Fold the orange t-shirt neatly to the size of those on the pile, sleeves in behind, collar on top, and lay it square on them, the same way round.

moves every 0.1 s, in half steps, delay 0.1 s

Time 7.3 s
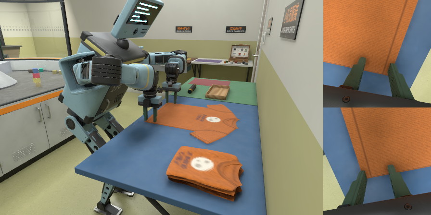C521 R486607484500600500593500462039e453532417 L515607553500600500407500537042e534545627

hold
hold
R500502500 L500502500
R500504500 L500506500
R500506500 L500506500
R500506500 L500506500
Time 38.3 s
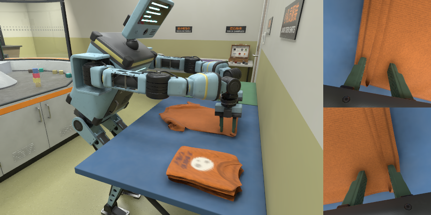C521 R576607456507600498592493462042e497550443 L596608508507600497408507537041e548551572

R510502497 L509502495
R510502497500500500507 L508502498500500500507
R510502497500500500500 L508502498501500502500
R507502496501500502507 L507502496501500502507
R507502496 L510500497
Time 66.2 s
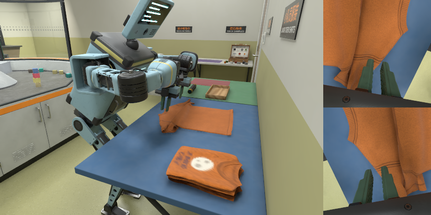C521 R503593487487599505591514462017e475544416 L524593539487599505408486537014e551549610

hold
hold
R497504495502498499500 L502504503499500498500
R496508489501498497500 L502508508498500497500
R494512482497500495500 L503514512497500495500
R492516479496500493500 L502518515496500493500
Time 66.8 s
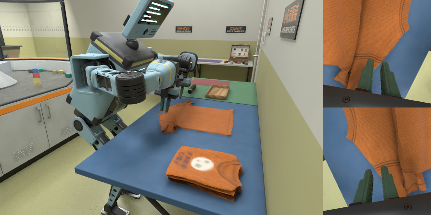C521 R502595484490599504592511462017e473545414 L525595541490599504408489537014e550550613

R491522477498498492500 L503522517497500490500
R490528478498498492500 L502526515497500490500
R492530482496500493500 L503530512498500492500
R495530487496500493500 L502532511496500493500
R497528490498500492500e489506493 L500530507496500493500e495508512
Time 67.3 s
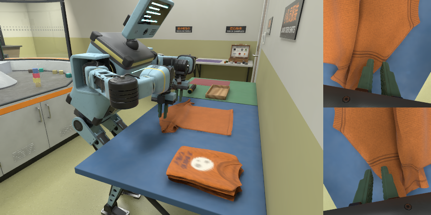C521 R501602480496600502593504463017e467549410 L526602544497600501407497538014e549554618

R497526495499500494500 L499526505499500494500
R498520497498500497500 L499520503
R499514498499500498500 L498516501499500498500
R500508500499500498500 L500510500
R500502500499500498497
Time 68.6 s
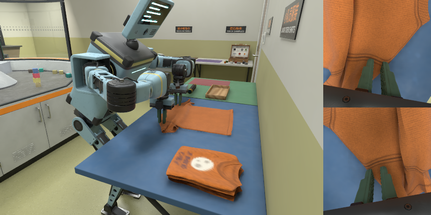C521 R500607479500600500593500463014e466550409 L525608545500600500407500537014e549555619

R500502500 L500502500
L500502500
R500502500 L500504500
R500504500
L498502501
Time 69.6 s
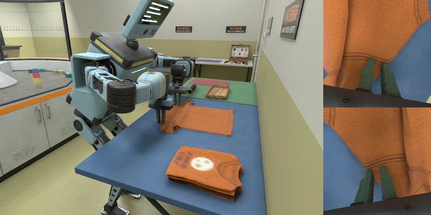C521 R498608480500600500593500463014e466551409 L523608546500600500407501537014e548556619

R479504508 L478502510
R477502509 L476502511
R475502510 L476502511
R475502510 L475502512
R477502509 L476502511
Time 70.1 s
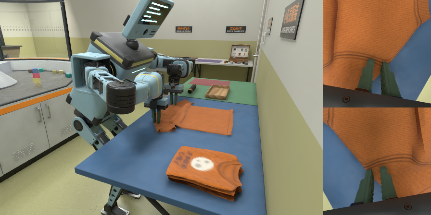C521 R491608482500600500593500463014e465552409 L517608549501600499407501537014e548557620

R477502509 L478502510
R482502508 L480502509
R483502507 L482502508
R489502504 L488502507
R492502502 L491502505
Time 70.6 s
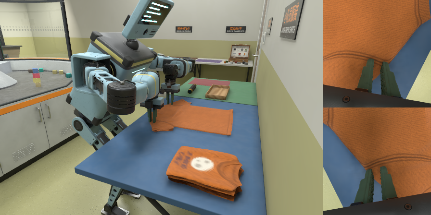C521 R487608484500600500593500463014e466553409 L513608551501600499407501537014e548557619

L495502503
R498502501
hold
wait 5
R500488500 L500490500
R502474499 L502476499
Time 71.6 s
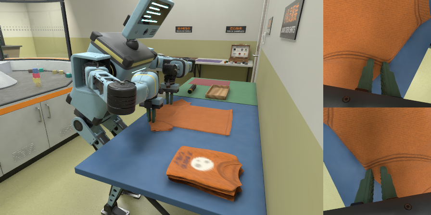C521 R487608484500600500593500463014e466552410 L512608551500600500407500537014e548557619

R504462500 L503462498
R506456499501502502500 L508456498
R507462500 L517458497501498502500
R509472504500500500503 L528462496500492500503
R511478507502500499500 L536468495499486498500
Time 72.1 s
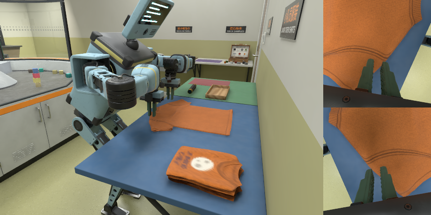C521 R488598484500600500593501462014e467547410 L515598551500600500407500536014e549551620

R511482512503500498500 L545470495499478498500
R514484517506500499500 L553474492499472498500
R515486522506500499500 L560476491498468497500
R516488523505500497500e519488512 L562480492498464497500e495484512
R517490525505500497503 L564482491498462497503e498484508
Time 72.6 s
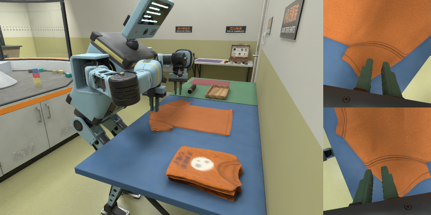C521 R492594489501600505593501462017e470544412 L530590549502600499400502509017e548547623

R518492527505500497500 L566486490498462497500e499492503
R519494528506500499500 L566490490498464497500e499492503
R520496530506500499500 L561494490497466495500e500496500
R519500533507500496500 L557498490497468495500e501500495
R522502538507500496500 L556500489496470498500e502502492
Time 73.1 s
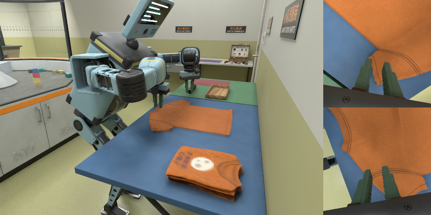C521 R497592497503599510593501462020e476544417 L547587546506600498403505476020e548545623

R527500542505500497504 L556498484496470498503e503500494
R530500548505500497500 L555500480495470496500e504498484
R531500554508500498500 L556502477495470496500
R534500559510500497500 L555502475495470496500
R534500563507500496503 L554504473495470496500
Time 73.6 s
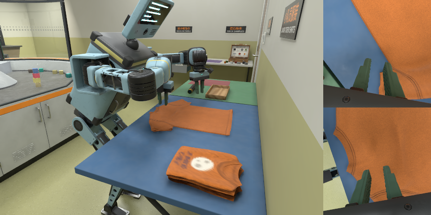C521 R504592509505599516593501463024e486546426 L561587541509600496412506452023e549545619

R534500566507500496500 L552502470495472496500
R536500567507500496500 L552502470495472496503
R537500569508500498500 L552502470494472494500
R537500569508500498500 L549502469493472495500
R537500569507500496500 L547502473494474497500e504496467
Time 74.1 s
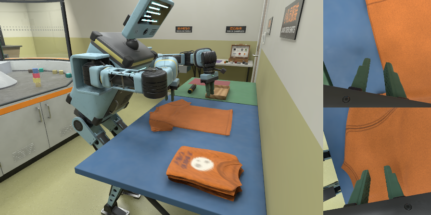C521 R513592527507597522593501463027e496548441 L575588534513599495428506430026e551546610

R534500566507500496500 L545504474496476498500e504494470
R533502564507500496500e524498553 L543504475495476496500
R533504562507500496500 L540508477494478497500
R534506563504498495500 L541510479494480497500
R530514564505498497500 L538522478496480498500
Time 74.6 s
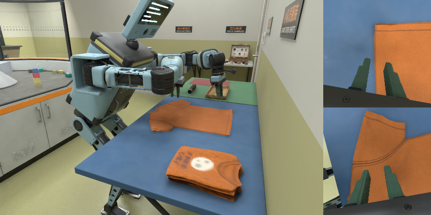C521 R523593547510596528593501463027e502548456 L587590526516598493447503415026e552546602

R533514564505498497500 L536524479496480498500
R532516563505498497500 L534526478495482499500
R529516557 L531524482495484499500
R525516551502498496500 L526524485496486498500
R518512538 L516518488497490499500
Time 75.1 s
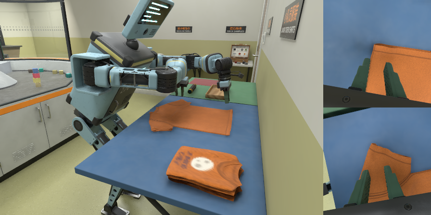C521 R531597563512594531594500465027e505551471 L596597521518598492462500407026e552550594

R512508525 L511512491499494498500
R507504512502500499500 L506506494
R502502503
R500500500 L501500502
hold
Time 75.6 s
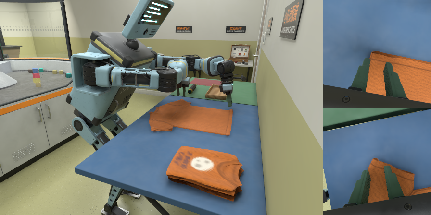C521 R532598566512594532594500465027e505552474 L598599520519598492465500406026e552550593

hold
hold
R500504500 L502504499
R501508502 L503508498
R501512502 L502514496
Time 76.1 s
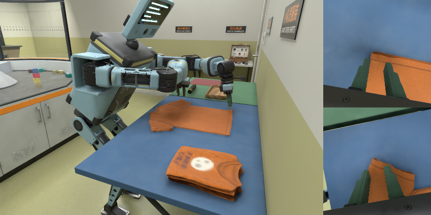C521 R532600567512594532594499465027e505552474 L598600520519598492465500406026e551551592

R499516503 L504516495
R499520503 L507520496
R500522504 L509522495
R502522503 L507522496
R501518502 L504518495
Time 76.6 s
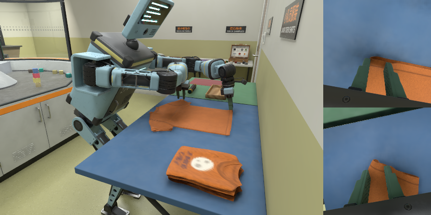C521 R533605567512594532594500465027e505555475 L600605519519598492465500406026e551553590

R499514503 L505514497
R499510503 L503510498498498501500
hold
hold
hold
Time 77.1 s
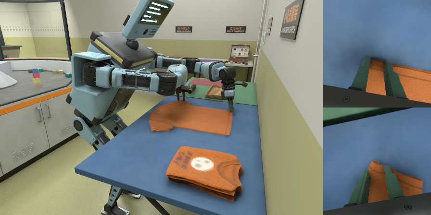C521 R533607568512594532594500465027e505556476 L600607518519598492466499406026e551555589

L500500500
R500502500 L500502500
R500504500 L500504500
R500506500 L500506500
R500506500 L500506500
L500506500
R500506500 L500506500
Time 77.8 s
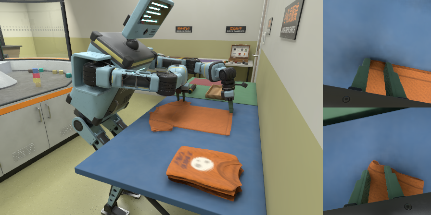C521 R533607568513594532594499465027e505557476 L600608518519598492466499406026e551555589

hold
L500508500
hold
R500504500500500500496 L500506500500500500494
L499506498
R502506499500500500494 L500508496502500499490
hold
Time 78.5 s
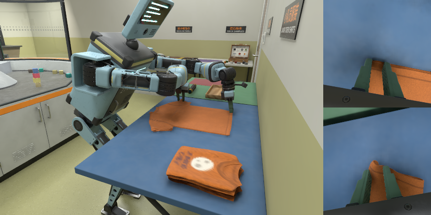C521 R532607568513594532594499465017e505557475 L600608518519598491466498406016e551555589

R502504499498500501495 L499506498501500502495
R502506499 L498506497
R502506499499500498494 L498508497500500500495
R499504498499500498494 L497506495500500500495
hold
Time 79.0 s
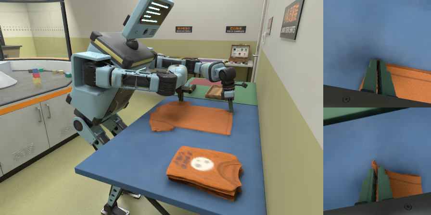C521 R532607568513594532594499465004e505557476 L600608517519598492466499406002e551555588

R502506499 L500508496
hold
hold
L500508500
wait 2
R501498497 L500504500502502499500
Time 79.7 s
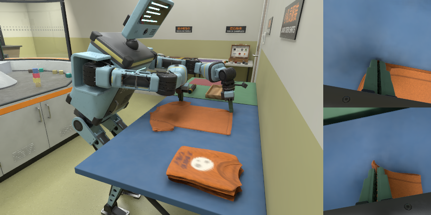C521 R532607568513594532594499465004e505557476 L600608516519598492466499406002e551555588

R500488496501500502500 L500500500
R499476494504500500500 L499496498501500497500
R498466492 L498490497500500496500
R495458487505500497500 L500484496501500495500
R493456483506500499500 L499482494502500496500
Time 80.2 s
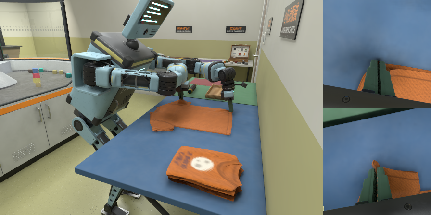C521 R532601566514593534594499465004e505554472 L600606516522597493465501406002e551554588

R493458481508500498500 L498484492502500496500
R494460478508500498500 L496484493503500498500
R491462477508500498500 L496484493505500497500
R488464472510500497500 L497484490505500497500
R488464468511500496500 L497486488505500497500
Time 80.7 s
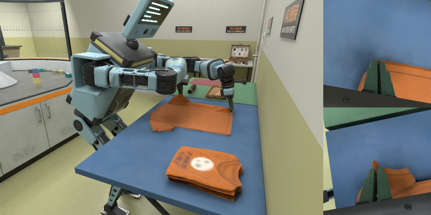C521 R529590559516590541594499465004e503551462 L599602514525597496465505406002e551552585

R486468464511500496500 L495488487505500497500
R486472464511500496500 L495490487506500499500
R485478462511500496500 L495490487506500499500
R484482461510500497500 L494492485507500496500
R484486461510500497500 L495494484507500496500
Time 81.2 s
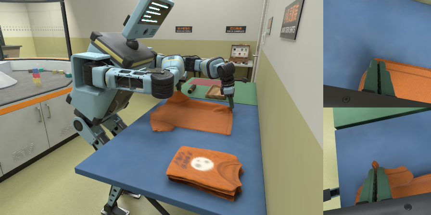C521 R526583549520584550594499465004e499552447 L597599510527596502465511407002e550550579

R483486459510500497500 L495494484508500498500
R484488456510500497500 L495494484508500498500
R484490456510500497500 L494496485507500496500
R482492457509500495500 L493498483507500496500
R482496457509500495500 L494498485507500496500
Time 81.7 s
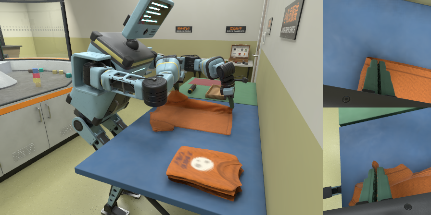C521 R522579539523579557593499464004e490556433 L596598506529595507465518408002e548548572

R482500457510500497500 L493500483508500498500
R484504456510500497500e454514448 L495500484508500498500
R484508456510498497500 L494502482505500497500
R482510457510498497500 L494502482505500497500
R482512457508500498500 L494504485507500496500
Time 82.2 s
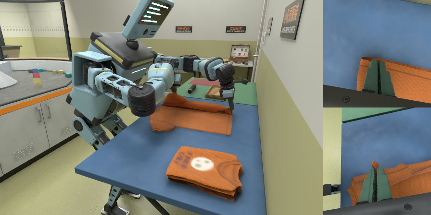C521 R517580527525572564594498465004e478561420 L594598502532594513466524409002e545548564

R483514459508500498500 L493504483507500496500
R484518461508500498500 L494506485507500496500
R485522462507500496500 L495508484508500498500
R486526464507500496500 L495508484508500498500
R487532466508500498500 L494510485507500496500
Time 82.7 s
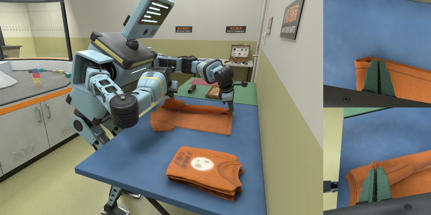C521 R513585516528567569593498465004e462567410 L593600498534592520467531411002e540549556

R486536469508500498500 L495512487507500496500
R488536472508500498500 L496512486508500498500
R490536475507500496500 L496512486508500498500
R493536481507500496500 L496512489507500496500
R495534487508500498500 L495512491507500496500
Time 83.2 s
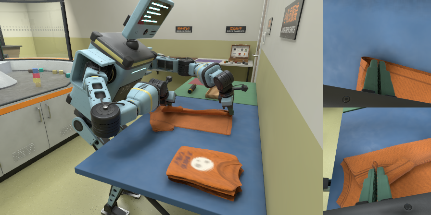C521 R511594508530560574593498464004e448573405 L592603494536589526468538414002e534551547

R496528493 L496510493505500497500
R497518495502500499500 L500506496503500498500
R498510497 L501502497
hold
hold
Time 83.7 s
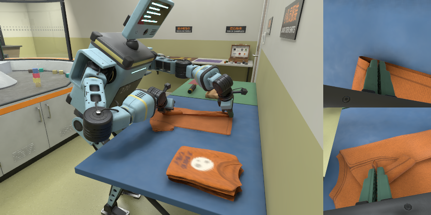C521 R510600507530558576593498464004e445575405 L591605493538588529468542415002e531552543

hold
R503496505e510492501 L501498502
R504490511498500501500 L501496506497500499500
R507484519496500500500 L503492510496502500500
R509480527494500501500 L505490513496500500500
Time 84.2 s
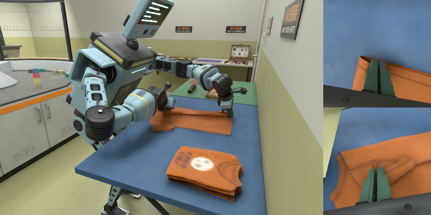C521 R511598509530559575593498464004e448574406 L591604494538588528468541414002e534551547

R511474531494500501500 L505488513496500500500
R513472534495500503500 L504488514494502501500e526486538
R514470536493500504500 L506490518494502501500e526486538
R514470536492500502500 L506490518494500501500
R514472536494500501500 L507492517494500501500
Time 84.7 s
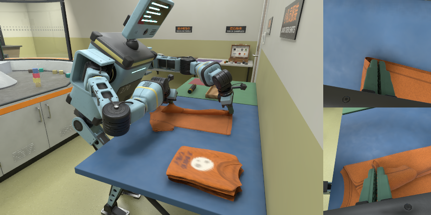C521 R514591518529564571593498464004e463571412 L593601498538590523467536413002e541548556

R515472538494500501500 L507490517494500501500
R516468539493500504500 L507492519492500502500
R517466541493500504500 L508494521492500502500
R517466546492500502500e562462543 L509496523493500504500
R518466547492500502500 L509494523491500505500
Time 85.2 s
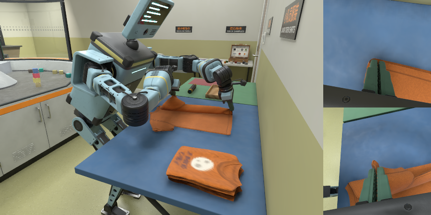C521 R518582529527570567594498465004e479565422 L595598503537592517467530411002e545547565

R517468546492500502500 L509494520490500503500
R514470540492500502500 L509496520492500502500
R511476531 L506498515
R508486518498500501500 L503498510499500503500
R501498502 L500500500
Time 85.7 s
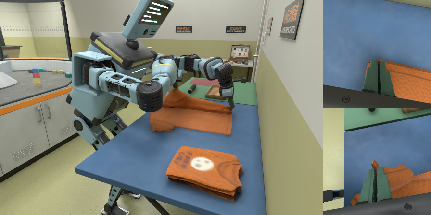C521 R521575539525574563594498465004e489557432 L597597508534593512466524409002e548547572

R495508487502500499500 L496502493
R489520474506500499500 L494506485503500498500
R484530465510500497500 L492508482507500496500
R482536457510500497500 L491510477507500496500
R479538456510500497500 L490510475507500496500
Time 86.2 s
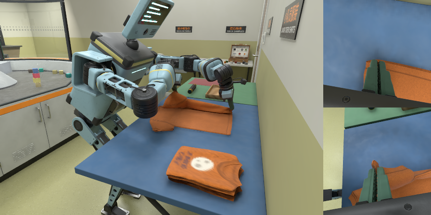C521 R518581531527570567594498465004e481564424 L595599504536592515466528410002e546548567

R480536458510500497500 L490510475507500496500
R482534462509500495500e439526459 L491510477505500497500
R483532463509500495500 L492510479505500497500
R484532465508500498500 L492508482505500497500
R485530467508500498500 L491508480505500497500
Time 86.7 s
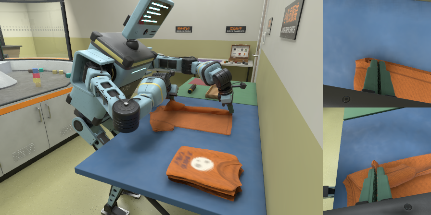C521 R514590521529563572593498464004e465572413 L593602498538590520467534412002e542549558

R487530466508500498500 L492510482505500497500
R487532466508500498500 L493512481506500499500
R486532469507500496500 L493512481506500499500
R486528471507498496500 L492510482503500498500
R488524475506498499500 L494508485503500498500
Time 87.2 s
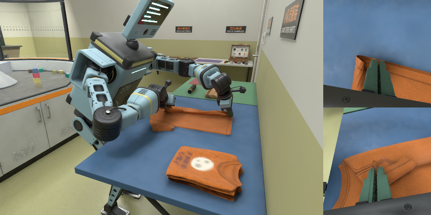C521 R510599511531556577593497464004e449576407 L590605492540588525468539413002e536551549

R493520481504500500500 L497506490
R495514487503500498500 L498506492502500499500
hold
R499502498
hold
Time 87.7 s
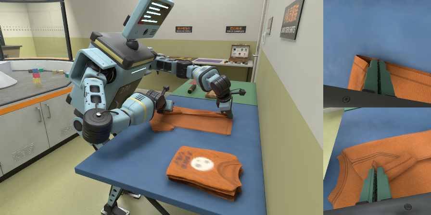C521 R509601509531554578593497464004e444577405 L590606491540588526468540414002e533552546

hold
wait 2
R503494505498500501500 L501498502
R507488512497502502500 L501494506498500501500
R509480520495502503500 L504492511
R511474526493500504500e546488512 L506490515496500500500
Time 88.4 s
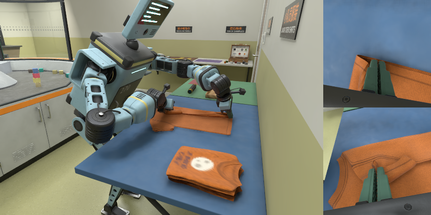C521 R510599511531556576593498464004e448576407 L590605492540588525468539414002e535552548

R514466531490500503500e560480516 L507488517494500501500
R517464534490500503500 L508488521495500503500e524484537
R518464538490500506500 L508490521495500503500
R518464538489502504500 L508488521493500504500
R518464538489502504500 L508488521493500504500
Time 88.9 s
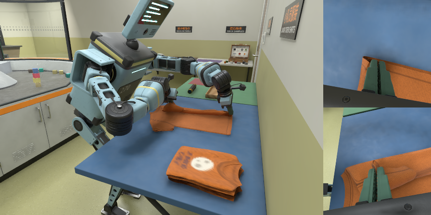C521 R514590521529564571593498464004e466571414 L592602497538590520467534412002e541549558

R518462538489500504500 L508490521493500504500
R516460539487500505500 L509490520492500502500
R517458541487500505500 L510490522492500502500
R517460541487500505500 L509490523493500504500
R517464541487500505500 L509492523493500504500
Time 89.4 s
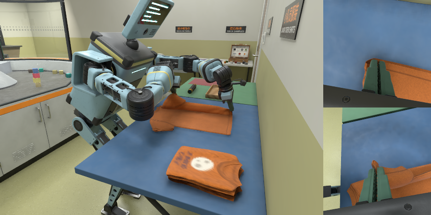C521 R519578533525575561593498464004e484561426 L595598504535593513466526410002e546548567

R516476539487500505500 L508496521493500504500
R517488541487500505500e543460551 L508500521491500505500
R516502539487500505500 L508502521490500503500
R516512539489500504500 L509506520492500502500
R516526539487500505500 L509512520493500504500
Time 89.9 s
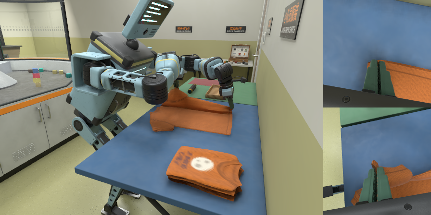C521 R523577542522582553593498464004e495552440 L597598509533594507466519408002e549548576

R516534539487500505500 L508514518493500504500
R514540536489500504500 L507516517492500502500
R513540530490500503500 L506516515494500501500
R508536521492500502500 L504512511497500502500
R505526513 L502510508497500502500
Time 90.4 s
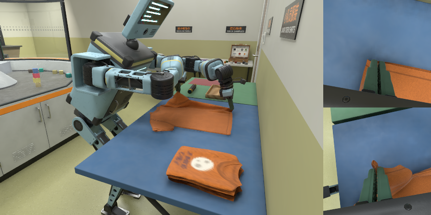C521 R526587551518588544594498465004e501553452 L599602513531595501465512407002e550551583

R504514507498500501500
hold
hold
hold
hold
R500498500
